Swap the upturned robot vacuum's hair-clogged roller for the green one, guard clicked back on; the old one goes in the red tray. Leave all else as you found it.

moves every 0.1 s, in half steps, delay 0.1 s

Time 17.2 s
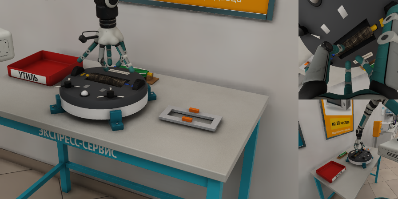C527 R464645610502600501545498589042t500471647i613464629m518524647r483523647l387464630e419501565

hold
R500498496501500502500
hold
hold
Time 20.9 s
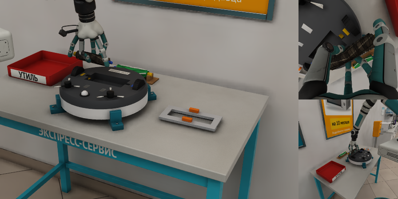C527 R443643632509599512557485581036t500473647i592470644m515521646r485521646l410471645e406498572

R425496577509518500500
R423498578510518502500i498500501r503491496
R423498578510516502500
R422498576508516503500
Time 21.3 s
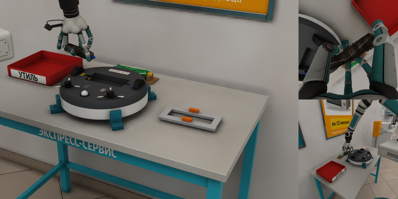C527 R426643649510598517567481572036t500473647i590471645m515521646r485521646l411471645e397501580

R423496578508518503500
R423498578510518502500
R423502578509516500500
R425504577509516500500
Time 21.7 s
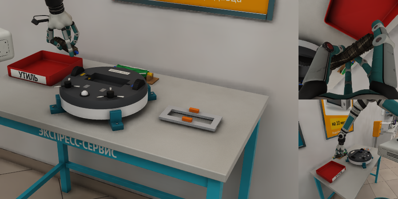C527 R410643667512597521576477561036t500473647i590471645m515521646r485521646l411471645e387506587

R425514577506518499500
R427526573504518495500
R434548565500516491500
R446562552496514488500
